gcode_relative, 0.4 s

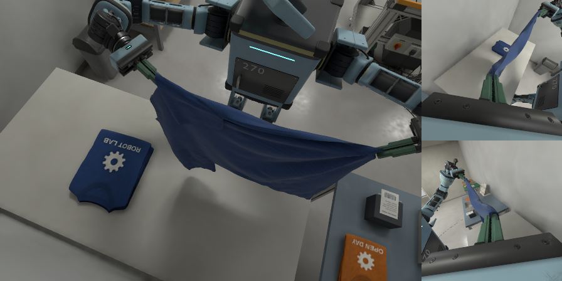R 454 -266 608, 33 92 -21, 94 -34 0, 3. L 450 332 623, 35 -74 -58, -90 -43 1, 2. Base. Camera 819 13 1159, -41 -12 -91, -37 93 4

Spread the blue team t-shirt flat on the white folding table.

T1 G91 G1 X0.0 Y0.0 Z0.0 A0.0 B0.0 C0.0 S5.5
T2 G91 G1 X0.0 Y0.0 Z0.0 A0.0 B0.0 C0.0 S0.0
M100 (base) 31.7 0.0 0.0
